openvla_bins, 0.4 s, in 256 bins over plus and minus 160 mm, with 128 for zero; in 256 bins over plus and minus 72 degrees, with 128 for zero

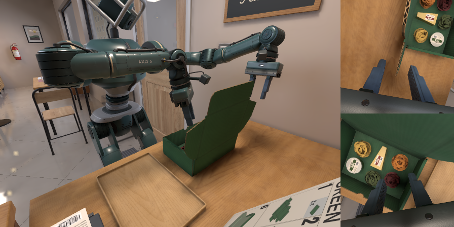R 73 20 569, 29 90 33, -26 40 -88, 40. L 331 -72 613, -15 96 24, -62 -28 73, 41. Base. Camera 1235, -2 -92 -40

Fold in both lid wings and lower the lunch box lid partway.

97 110 76 126 82 108 93 128 128 128 128 128 128 94 128 128 128
